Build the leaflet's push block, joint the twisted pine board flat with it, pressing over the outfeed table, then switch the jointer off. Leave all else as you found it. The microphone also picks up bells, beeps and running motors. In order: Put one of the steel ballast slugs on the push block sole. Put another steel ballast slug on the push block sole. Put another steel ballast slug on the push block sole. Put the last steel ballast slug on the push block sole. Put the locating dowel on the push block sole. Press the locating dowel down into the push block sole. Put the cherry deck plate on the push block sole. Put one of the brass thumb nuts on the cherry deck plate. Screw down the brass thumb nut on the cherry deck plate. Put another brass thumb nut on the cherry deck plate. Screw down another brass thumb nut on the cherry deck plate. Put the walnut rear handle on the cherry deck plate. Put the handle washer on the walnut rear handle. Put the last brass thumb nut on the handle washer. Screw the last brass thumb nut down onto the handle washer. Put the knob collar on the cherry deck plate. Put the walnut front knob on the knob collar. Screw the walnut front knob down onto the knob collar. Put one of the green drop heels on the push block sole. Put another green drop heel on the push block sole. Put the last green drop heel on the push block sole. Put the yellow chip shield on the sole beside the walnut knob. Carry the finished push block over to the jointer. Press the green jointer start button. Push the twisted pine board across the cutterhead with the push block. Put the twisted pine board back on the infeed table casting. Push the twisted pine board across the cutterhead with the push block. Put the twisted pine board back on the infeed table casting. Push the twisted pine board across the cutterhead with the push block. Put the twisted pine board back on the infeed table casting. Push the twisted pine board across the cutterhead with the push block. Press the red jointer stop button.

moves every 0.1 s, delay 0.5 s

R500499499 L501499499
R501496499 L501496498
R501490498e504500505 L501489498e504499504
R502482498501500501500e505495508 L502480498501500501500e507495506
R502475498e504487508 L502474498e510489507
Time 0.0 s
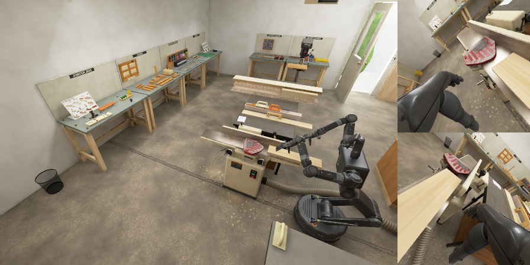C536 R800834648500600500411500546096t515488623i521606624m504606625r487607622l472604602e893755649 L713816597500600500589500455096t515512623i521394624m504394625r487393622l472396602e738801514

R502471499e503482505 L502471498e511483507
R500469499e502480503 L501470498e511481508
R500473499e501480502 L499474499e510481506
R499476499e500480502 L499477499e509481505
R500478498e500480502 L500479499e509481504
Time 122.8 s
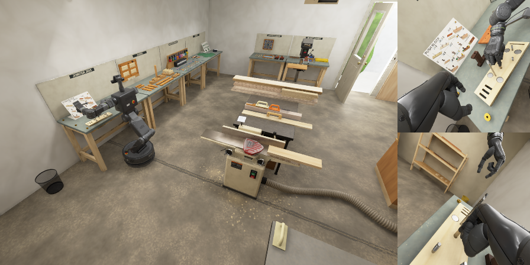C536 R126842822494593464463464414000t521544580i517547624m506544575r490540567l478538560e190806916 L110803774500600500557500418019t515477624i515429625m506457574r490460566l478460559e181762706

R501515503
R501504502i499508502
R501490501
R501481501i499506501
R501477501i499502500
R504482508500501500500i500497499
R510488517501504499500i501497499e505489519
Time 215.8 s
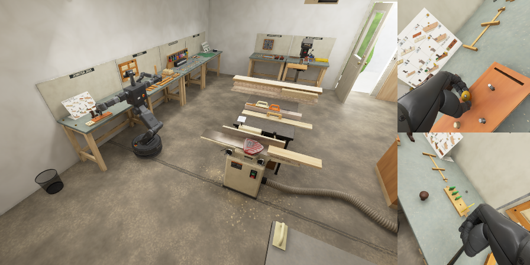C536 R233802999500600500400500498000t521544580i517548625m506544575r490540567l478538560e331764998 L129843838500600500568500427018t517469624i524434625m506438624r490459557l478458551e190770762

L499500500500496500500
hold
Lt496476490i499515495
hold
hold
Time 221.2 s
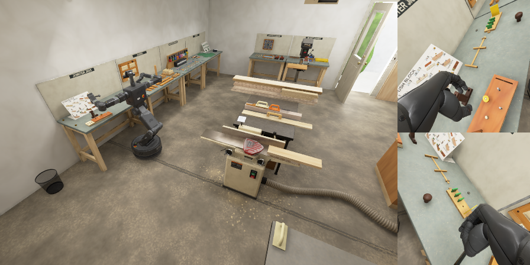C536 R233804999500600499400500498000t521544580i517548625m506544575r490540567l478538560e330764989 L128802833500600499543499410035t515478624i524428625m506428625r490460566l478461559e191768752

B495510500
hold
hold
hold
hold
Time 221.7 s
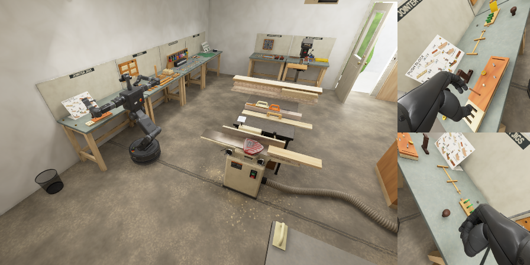C536 R231802976500600500400500497000t521544580i517548625m506544575r490540567l478538560e329764961 L127803797500600501544501410035t515478624i524428625m506428625r490460566l478461559e190768723

hold
hold
hold
hold
L491504499500496500500t500501500i500499500m500499500
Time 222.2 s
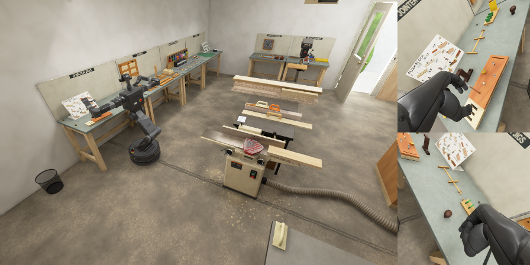C536 R231803976500600499400500497000t521544580i517548625m506544575r490540567l478538560e328764958 L127803797500600500544500410035t515478624i524428625m506428625r490460566l478461559e190768721

L481510496500492500500
L469517493500487500500
L461521491500483500500
L457523490500481500500
L456524490500481500500
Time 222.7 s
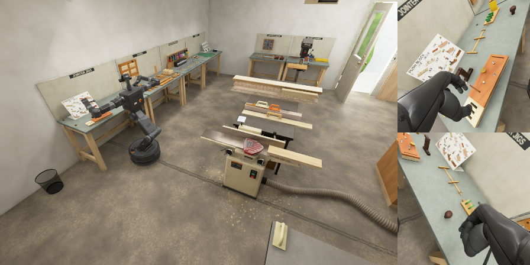C536 R231802974500600500400500497000t521544580i517548625m506544575r490540567l478538560e329764958 L127803796500600500544500410035t515478624i524428625m506428625r490460566l478461559e190768721

L457523491500481500500
L456524491499481500500
L456524490499480501500
L456524490500480501500
L456524490500480501500
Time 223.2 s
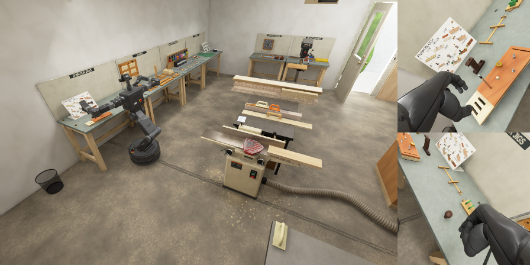C536 R231802975500600500400500497000t521544580i517548625m506544575r490540567l478538560e329764958 L112811792500600500564500423037t515479624i524427625m506427625r490460566l478461559e185768723

L456523490500481500500
L457523490499481500500e474503527
L457523490499481501500
L457522491500481501500
L458523490500481501500
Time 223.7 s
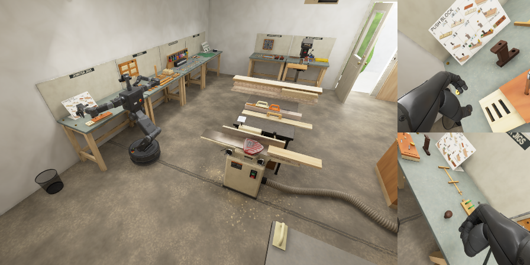C536 R231802975500600500400500497000t521544580i517548625m506544575r490540567l478538560e329764958 L091823788501600500585500448037t515479624i524427625m506427625r490460566l478461559e175770731

L464519492500484501500
L474514494499488501500
L485507497
L494502499500497500500
hold
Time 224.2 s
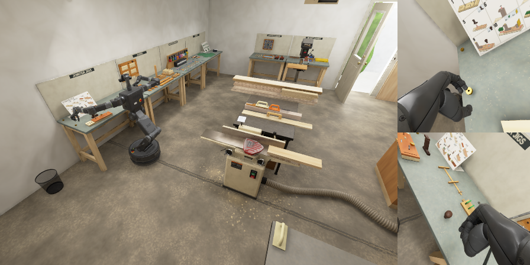C536 R231803975500600500400500497000t521544580i517548625m506544575r490540567l478538560e329764958 L069835783501600500598499478037t515479624i524427625m506427625r490460566l478461559e162773745

hold
hold
hold
hold
L501498499
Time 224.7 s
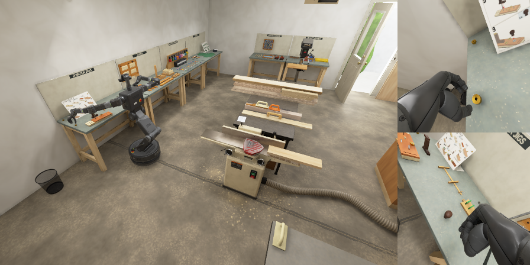C536 R231803975500600500400500497000t521544580i517548625m506544575r490540567l478538560e329764958 L058842781501600500600499496037t515479624i524427625m506427625r490460566l478461559e155777758

hold
L501498499
hold
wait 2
L501505504500500501500
L501511507
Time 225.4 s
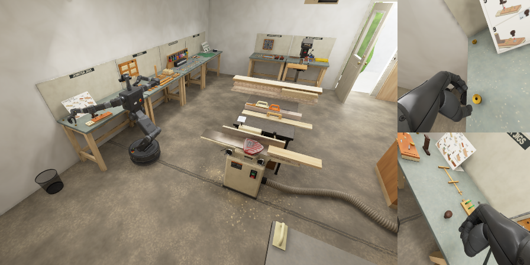C536 R231803975500600500400500497000t521544580i517548625m506544575r490540567l478538560e329764958 L058841780501600500600499496037t515479624i524427625m506427625r490460566l478461559e155777758

L502516509
L501518508
L501518505
L500516502
L500511500
L500508500
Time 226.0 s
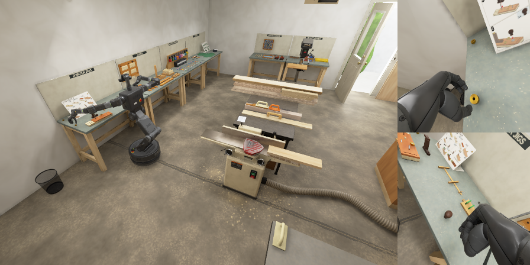C536 R231803975500600500400500497000t521544580i517548625m506544575r490540567l478538560e329764958 L058844782500600500600500496037t515479624i524427625m506427625r490460566l478461559e155778758

hold
hold
hold
Lt500496500i500504500m500504500
hold
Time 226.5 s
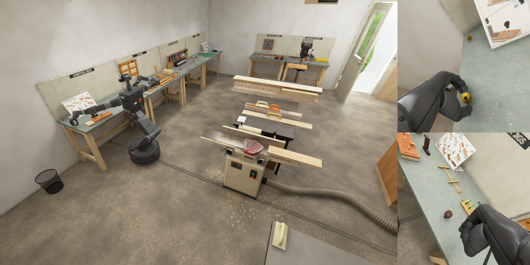C536 R231803975500600500400500497000t521544580i517548625m506544575r490540567l478538560e329764958 L058852784500600500600500496037t515479624i524427625m506427625r490460566l478461559e155782761

Li500504500m500504500
Lt500497500i500504500m500504500
Li500504500m500504500
Lt500497500i500504500m500504500
Lt500497500i500505500m500504500
Lt500500501m500501500
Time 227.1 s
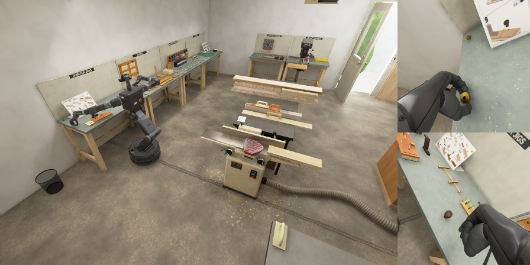C536 R231803975500600500400500497000t521544580i517548625m506544575r490540567l478538560e329764958 L058853784500600500600500496030t515476624i524430625m506431625r490460566l478461559e155782761

Lt500501500i499500500
Lt501494498i499501499m500502499r500500499
Lt501487496i499504498m500505498r500500497l501500498
Lt502484496i499507498m500507498
Lr500500497l501500497
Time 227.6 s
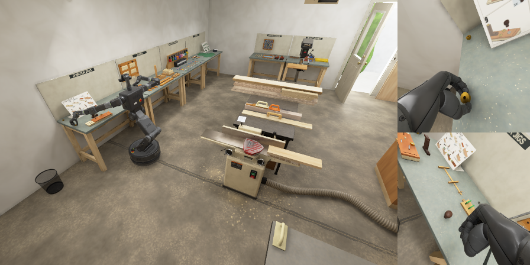C536 R231803975500600500400500497000t521544580i517548625m506544575r490540567l478538560e329764958 L058853784500600500600500496023t515473624i524436625m506435625r490460566l478461559e155782761

Lt501487497r500500497
Li499508498m499507497r500500497l500500498
Lr500500497l500500498
Lr500500497l500500498
hold
